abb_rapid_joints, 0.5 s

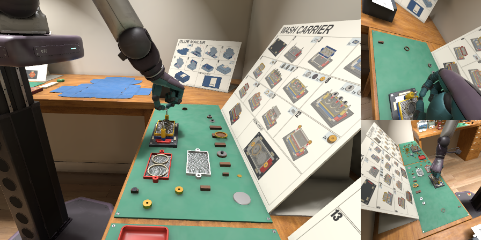R joints 31 56 26 107 54 18 -128, 505 41 954, 0 0 -100, 51 86 0, 1, tips 18 35 106, 19 57 108, 6 44 65, -10 42 58, -22 41 52. Torso joints 855. Base. Camera 690 -547 1186, -21 89 -39, 97 24 3
MoveAbsJ [30.6,55.8,26.0,106.7,54.5,18.2,-127.9], vmax, fine, tool0;
g_MoveTo 1.0;
Set_thumb [17.7,34.7,106.4];
Set_index [18.8,57.0,107.7];
Set_middle [6.4,44.2,65.1];
Set_ring [-9.6,42.0,57.9];
Set_little [-21.7,41.5,52.5];
Set_torso [855.4];
Set_base [0.0,0.0,0.0];

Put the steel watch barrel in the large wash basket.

MoveAbsJ [33.1,61.6,27.8,104.5,54.4,14.8,-131.6], vmax, fine, tool0;
g_MoveTo 0.0;
Set_thumb [18.0,38.2,104.8];
Set_index [18.9,53.8,106.3];
Set_middle [6.4,43.9,65.1];
Set_ring [-9.6,42.0,58.5];
Set_little [-21.3,41.3,52.8];
Set_base [-0.2,0.0,0.0];
